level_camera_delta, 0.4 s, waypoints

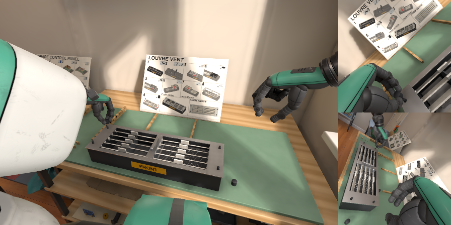R 239 236 373, -14 98 13, -74 -19 64, 20, tips 15 29 125, 23 64 125, 7 64 126, -10 40 66, -21 40 59. L -244 376 562, 3 100 5, -44 5 -90, 8, tips 15 -36 124, 23 -59 125, 7 -58 125, -10 -42 56, -22 -41 51. Base. Camera 499, -1 52 85, 100 1 0

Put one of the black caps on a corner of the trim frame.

R500500500t500500500i500500500m500500500r500500500l500500500 L499502499501500500492t501486495i499506498m500506497r500500500l501501501 B500500500
